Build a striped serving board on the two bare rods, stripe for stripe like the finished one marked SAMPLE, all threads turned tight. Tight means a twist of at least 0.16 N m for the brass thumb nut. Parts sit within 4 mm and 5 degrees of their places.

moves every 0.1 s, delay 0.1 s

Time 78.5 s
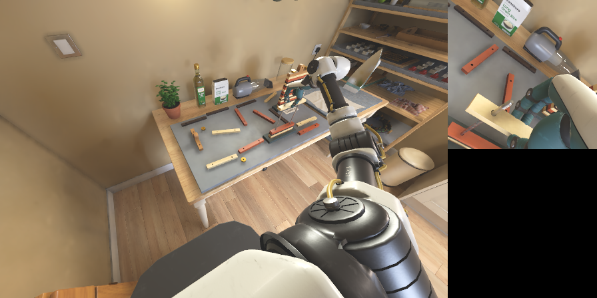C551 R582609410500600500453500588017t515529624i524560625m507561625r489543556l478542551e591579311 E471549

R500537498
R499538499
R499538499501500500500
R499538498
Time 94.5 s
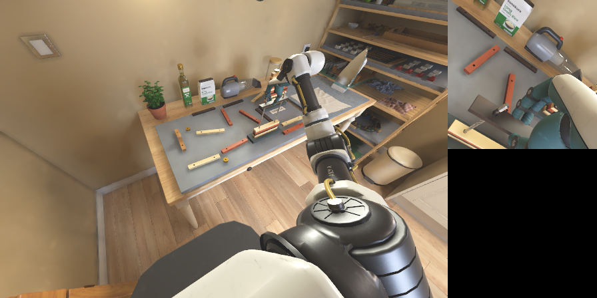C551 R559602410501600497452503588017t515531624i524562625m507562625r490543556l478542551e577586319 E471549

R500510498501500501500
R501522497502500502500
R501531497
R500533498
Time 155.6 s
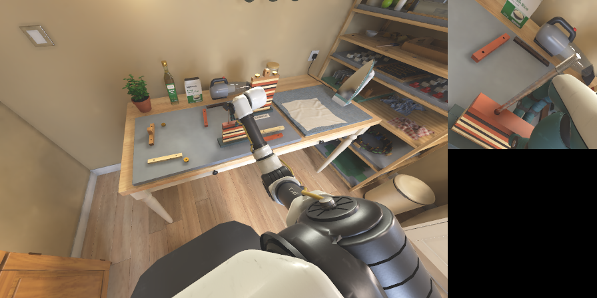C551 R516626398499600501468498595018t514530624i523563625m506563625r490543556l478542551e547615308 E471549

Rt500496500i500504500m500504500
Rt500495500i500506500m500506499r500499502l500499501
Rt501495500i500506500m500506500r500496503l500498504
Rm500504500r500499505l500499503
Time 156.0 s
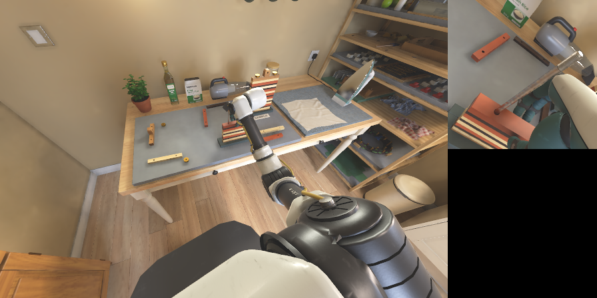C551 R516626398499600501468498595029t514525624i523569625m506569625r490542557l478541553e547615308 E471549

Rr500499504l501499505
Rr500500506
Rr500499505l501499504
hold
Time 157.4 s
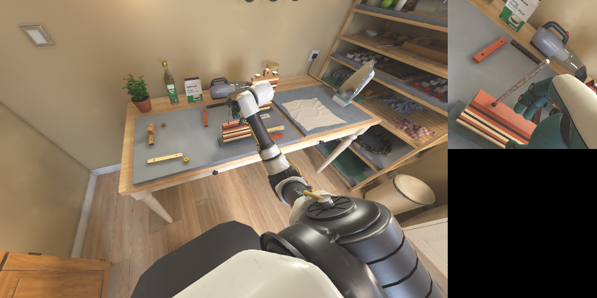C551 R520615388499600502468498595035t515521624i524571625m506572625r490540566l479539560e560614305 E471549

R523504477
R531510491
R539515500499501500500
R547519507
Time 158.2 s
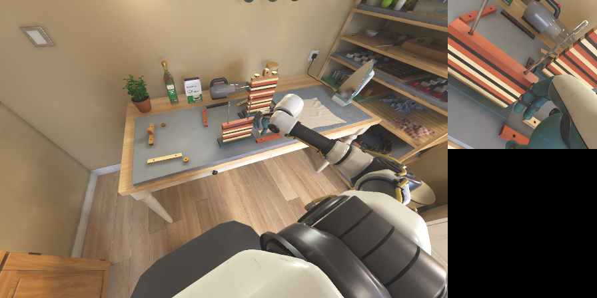C550 R550627387499600501470499595035t515521624i524571625m506572625r490540566l479539560e604579296 E471549

R543525541500504499500
R532526542
R522526541
R515525540500499499500
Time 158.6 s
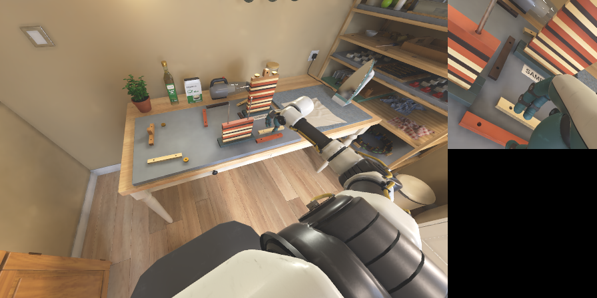C551 R567637402499600500474500596035t515521624i524571625m506572625r490540566l479539560e590595301 E471549

R510524538500498499500
R506520532500497499500
R504515524501497499500
R501507513
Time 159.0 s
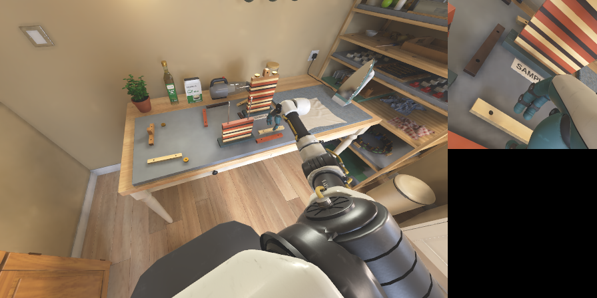C551 R572646416499600500471500596035t515521624i524571625m506572625r490540566l479539560e572598314 E471549

hold
hold
hold
R498498498
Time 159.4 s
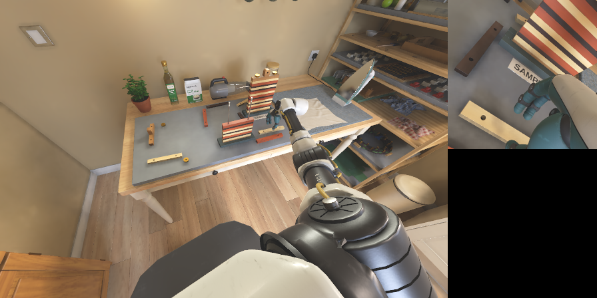C551 R572648418500600500470500596035t515521624i524571625m506572625r490540566l479539560e570597316 E471549

hold
hold
R498498498
hold
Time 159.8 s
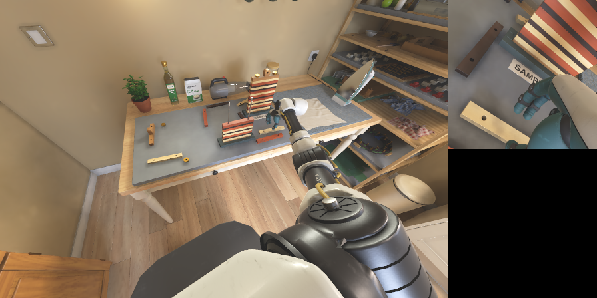C551 R572648418500600500470500595035t515521624i524571625m506572625r490540566l479539560e570598316 E471549

hold
R499497498
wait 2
R500502498t500503500i499499500m500499500
R499509499t501507499i499497500m500497499r500500498l500500498
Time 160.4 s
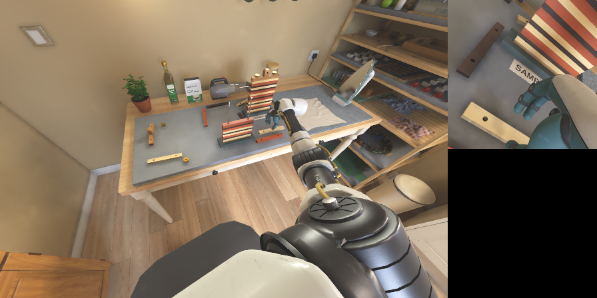C551 R571648418500600500470500595035t515522624i524571625m506572625r490540566l479539560e570598316 E471549

R499515499t500502500i500499500m500499500r499500500l501500500
R499516499t500499501r500500501
R499514498t499506501i500496500m500492501l500500501
R499510498500500500500t500503501m500496501
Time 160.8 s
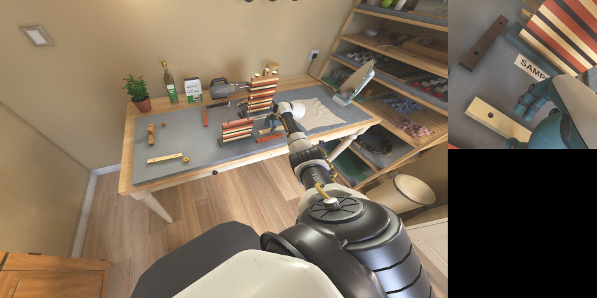C551 R571655418500600500470500595029t515525624i524569625m506569625r490540566l479539559e567598317 E471549

R500505498t500505500m500495500
Rt500504500i500496501m500496500
hold
R499498498t500501500i500498500m500499500
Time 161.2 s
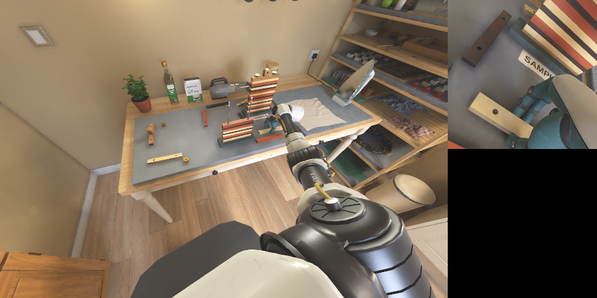C551 R571657418500600500470500595020t515529625i524564626m506564626r490540566l478539560e566598317 E471549

Rt501509497i500497498m500496497r500500499l500500499
Rt502517494i499494497m500492496r500500497l501500497
Rt502522492i499492497m500490495
Rt502520493i499491497r500500497l501501497
Rm499489496r500500497l501501497
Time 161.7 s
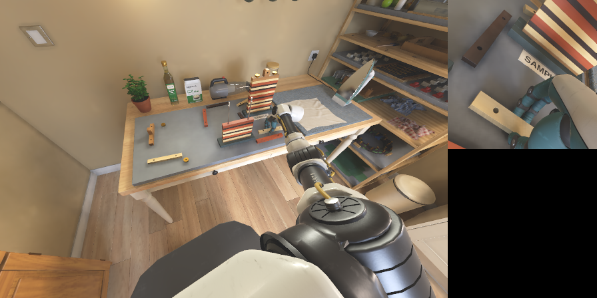C551 R571657418500600500470500595017t516532624i524564625m507563625r490540564l479539557e566598317 E471549

Rr500500497
Rr500500497l500500498
hold
Rr500501497l500500498
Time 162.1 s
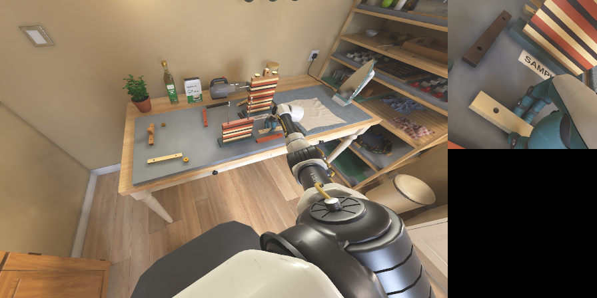C551 R571657418500600500470500595017t516532624i524564625m506563625r490540560l479540554e566598317 E471549

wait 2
R500497498r499501498l500501499
R501497498
hold
Rr500501499l500501499
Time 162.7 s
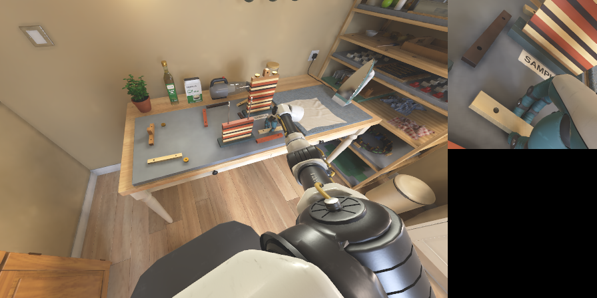C551 R572657418500600500470500595017t516532624i524564625m506563625r490542557l479541552e566598317 E471549

hold
hold
R499484498
R499469498
R498448498
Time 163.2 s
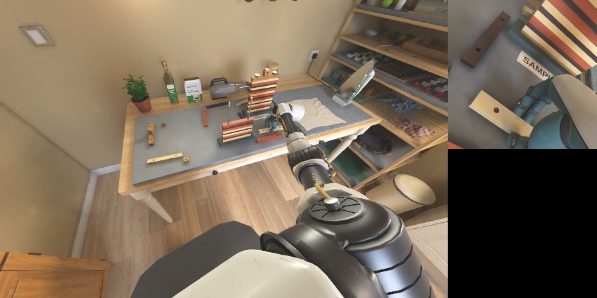C551 R572652418500600500470500595017t516532624i524564625m506563625r490542556l478542551e568598316 E471549

R496435498
R493426498
R489423499
R482424500500499500500
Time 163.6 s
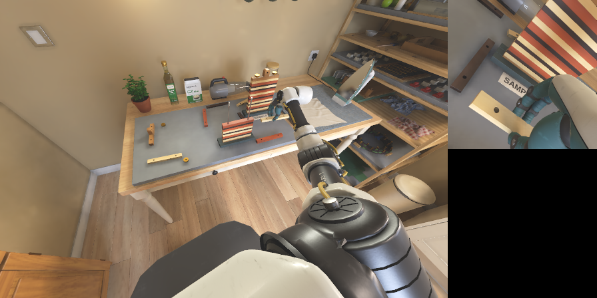C551 R569627418500600500470500596017t516532624i524564625m506563625r490542556l478542551e574593317 E471549

R476425501
R467430501499498500500
R459435500
R448443497
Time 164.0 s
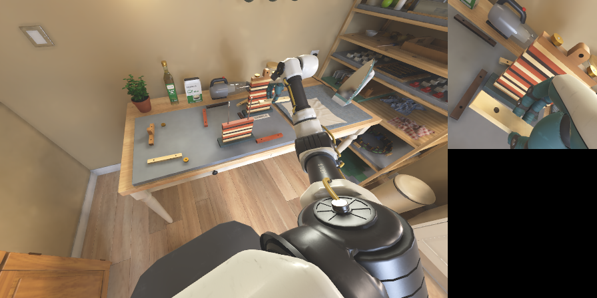C551 R558600419500600500469500595017t516532624i524564625m506563625r490542556l478542551e565586325 E471549

R441451493500499500500
R435462485
R435472477t500519493r500501500
R439484465
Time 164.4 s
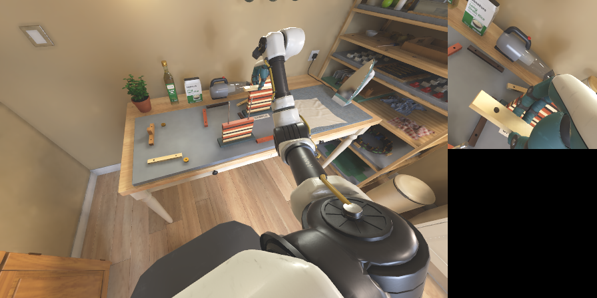C551 R535585415500600500468500595017t516532624i524564625m506563625r490542556l478542551e549585330 E471549

R445492458500501500500
R458498461
R471499472
R485499485499499500500
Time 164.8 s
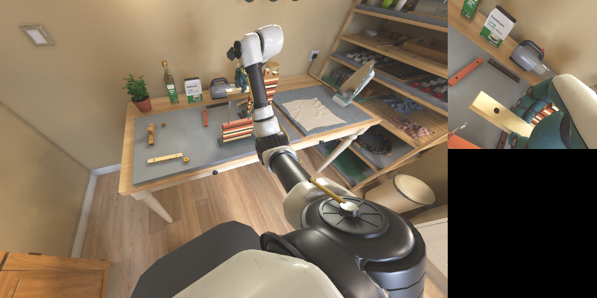C551 R518583402500600501469499595017t515532624i524564625m506563625r490543556l478542551e538593327 E471549

R494499494
hold
hold
hold
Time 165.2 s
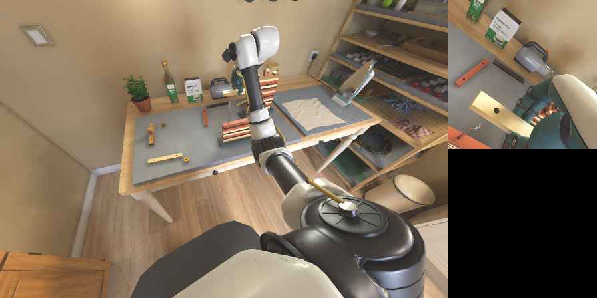C551 R516583400500600500468500595017t515532624i524564625m506563625r490543556l478542551e536594327 E471549

hold
hold
R499499499
hold
hold
R499498498
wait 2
R500505493502499499500
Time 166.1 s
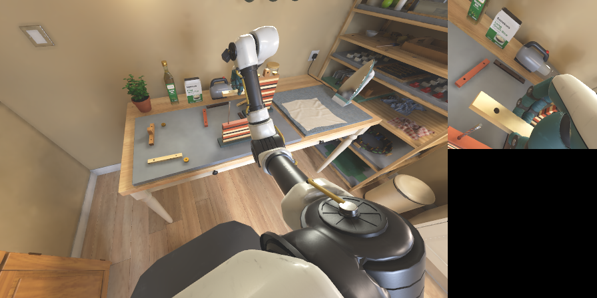C551 R516584400500600500468500595017t515532624i524564625m506563625r490543556l478542551e536594326 E471549

R501512489503498499500
R501515490503498499500
R501511495t502519494m500489495
R500508498
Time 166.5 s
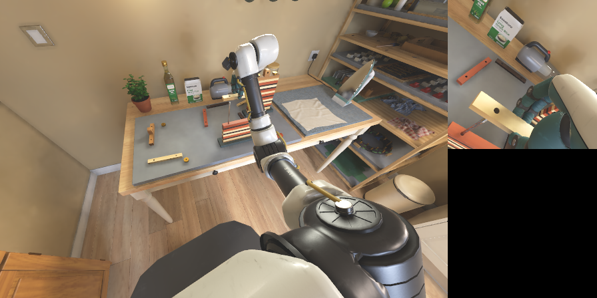C551 R516588398501600503466498594017t515532624i524564625m506563625r490543556l478542551e540599323 E471549

R500507499
R499506499
R499504498
R499502498
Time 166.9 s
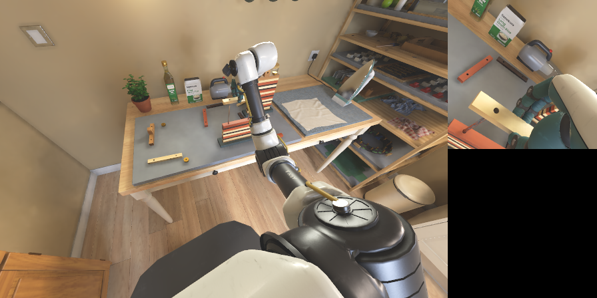C551 R516592398501600503466498594017t515531624i524563625m506563625r490543556l478542551e541601322 E471549

hold
hold
hold
R499498500498500499500
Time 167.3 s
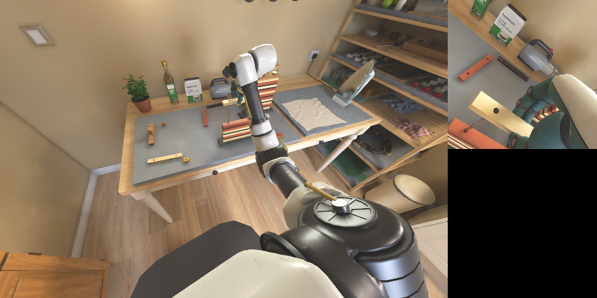C551 R516592398501600503466498594017t515531624i524563625m506563625r490543556l478542551e541601321 E471549

R499501501497499499500
R500517501497499499500
R500532500
R500530498
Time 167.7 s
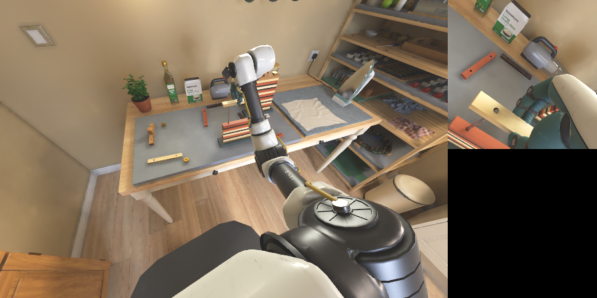C551 R516599398503600499465502594017t515531624i524563625m506563625r490543556l478542551e541603320 E471549

hold
hold
hold
hold
R500509498
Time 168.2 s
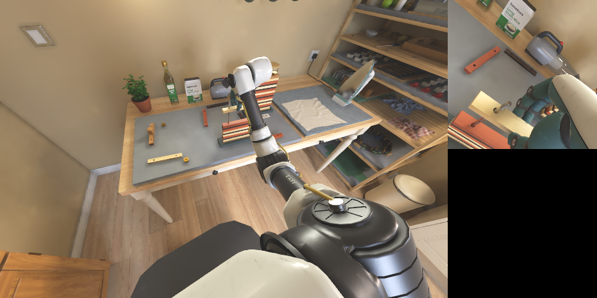C551 R516602398502600499465501594017t515531624i524563625m506563625r490543556l478542551e542605318 E471549

R501520498501500501500
R501529497
R500530498
R499528498
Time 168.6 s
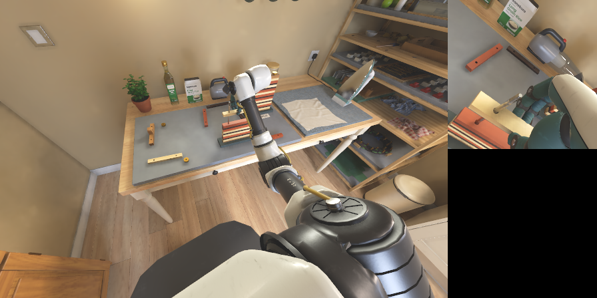C551 R517611398502600500465500594017t515531624i524563625m506563625r490543556l478542551e545610314 E471549

R499526499
R499519499
R500513499t501516495i499494499m499492497
R500506498t500505499i500498500m500497499
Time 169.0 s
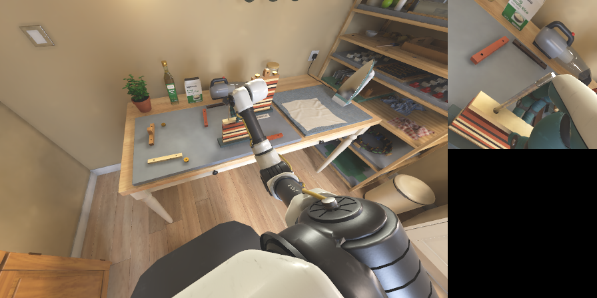C551 R516620398502600500465500594017t515531624i524563625m506563625r490543556l478542551e546613310 E471549

Rt500499500i500501500m500501500
R499498499t500497500i500503500m500503500
R499498499t500495500i500505500m500505500
Rt500493500i500507500m500506500r500498503l500498504
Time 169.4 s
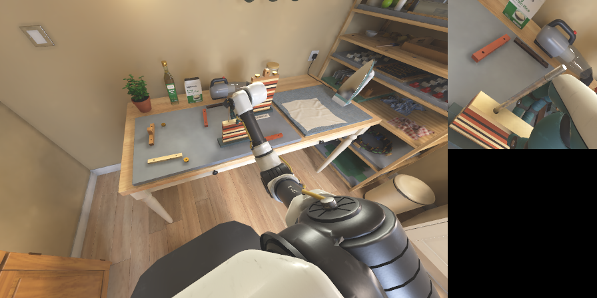C551 R516622398502600500465500594022t515529624i524566625m506565625r490543556l478542551e546613310 E471549

Rt500495500i500503500r500497504l500499503
Rr500498506l501498506
hold
Rl500500503
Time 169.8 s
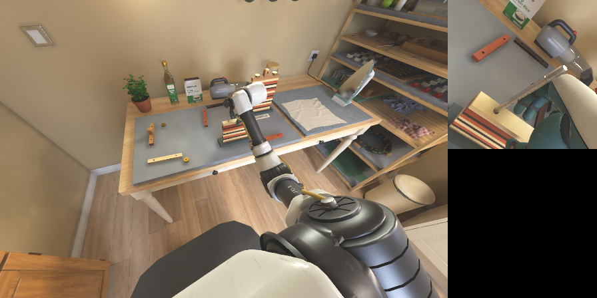C551 R516622398502600500465500594032t515523624i524570625m506570625r490540561l479540556e546613310 E471549

Rr500500502l500500502
Ri500501500r500500502l500500502
Rr500500502
Rr500500502
R500493498t500499500i500501500m500501500
R500483497
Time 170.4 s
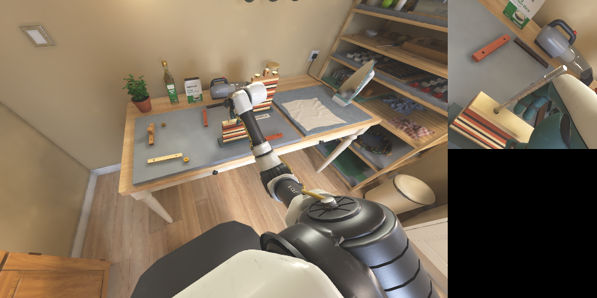C551 R516622398502600500465500594033t515523624i524571625m506571625r490540565l478539559e546613310 E471549

R502475490m500501500
R507475478t500499500
R512480465
R515486456
